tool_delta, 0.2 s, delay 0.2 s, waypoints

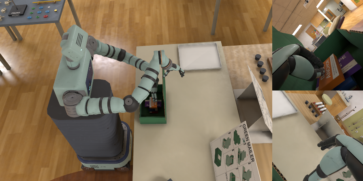R 89 1201 971, -11 99 -1, 99 11 13, 81, tips 12 -16 101, 18 89 104, 3 90 105. L -33 1453 975, 4 86 -51, -5 51 86, 1, tips 13 -36 103, 17 -50 105, 3 -49 105. Base. Camera 1519, -9 80 59, 99 11 0

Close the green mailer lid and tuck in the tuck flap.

R509433534496500500483t501529507i500500500m500501500 L500503510499500500529t501529504i500500499m500500500 B500499501
